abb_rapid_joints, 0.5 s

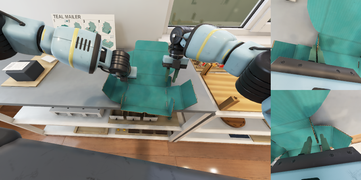R joints 123 8 -103 44 -67 100 -145, 602 -119 74, -34 -1 -94, 1 -100 0, 29. L joints 139 24 -122 104 -115 58 -88, 597 113 63, 53 1 -85, 1 -100 0, 2. Torso joints 359. Base. Head 9 52. Camera 205 11 454, 61 9 -78, 15 -99 0
T_ROB_R: MoveAbsJ [123.4,7.9,-103.5,43.9,-67.2,99.8,-145.2], vmax, fine, tool0;
T_ROB_R: g_MoveTo 29.2;
T_ROB_L: MoveAbsJ [139.0,24.4,-122.5,104.5,-115.1,58.3,-88.2], vmax, fine, tool0;
T_ROB_L: g_MoveTo 2.0;
Set_torso [359.2];
Set_base [0.0,0.0,0.0];
Set_head [8.7,51.6];

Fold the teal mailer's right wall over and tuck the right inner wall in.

T_ROB_R: MoveAbsJ [122.9,9.0,-103.5,46.5,-67.5,98.5,-143.8], vmax, fine, tool0;
T_ROB_R: g_MoveTo 0.2;
T_ROB_L: MoveAbsJ [138.7,24.7,-123.3,108.2,-123.3,59.5,-81.1], vmax, fine, tool0;
T_ROB_L: g_MoveTo 0.0;
Set_base [0.1,0.0,0.0];
